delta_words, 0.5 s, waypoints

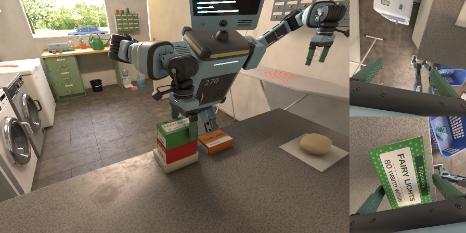R 21 338 533, -1 100 0, -47 0 88, 110. L 703 207 929, 0 100 0, -88 0 -47, 110. Camera 1376, -1 48 88, 100 2 0

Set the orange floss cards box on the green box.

R right 132 down 57 away 69 tipaway 0 L right 0
